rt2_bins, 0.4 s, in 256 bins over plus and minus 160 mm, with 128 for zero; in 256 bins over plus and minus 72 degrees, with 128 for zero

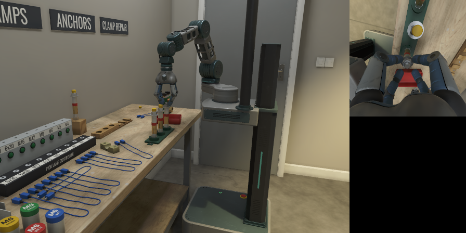R 326 262 158, 0 0 -100, 86 -51 0, 38, tips 0 -29 157, 29 0 157, 0 28 157, -29 0 158. Base. Camera -162 1585 452, 30 -92 -26, -95 -32 1

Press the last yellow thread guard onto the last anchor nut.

0 153 99 154 128 128 140 195 128 128 128 128 128 128 128 128 128 128 128 128 128 128 128
